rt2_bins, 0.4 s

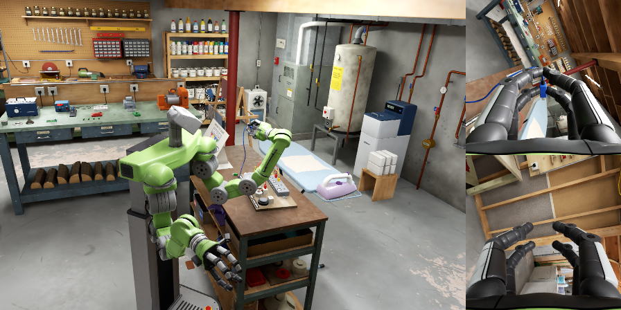R 579 -537 392, 90 -41 -11, 0 -24 97, 30, tips 18 -23 147, 18 23 147, -18 23 147, -18 -23 147. L 255 377 524, -85 52 -7, 20 44 87, 0, tips 19 3 146, 18 -6 146, -18 -10 146, -18 11 146. Base. Camera 871 -1230 1091, -37 84 -39, 91 42 4

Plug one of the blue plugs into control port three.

0 128 128 128 128 128 128 194 128 128 128 128 128 128 128 128 128 128 128 128 128 128 128 128 128 128 255 128 128 128 128 128 128 128 128 128 128 128 128 128 128 128
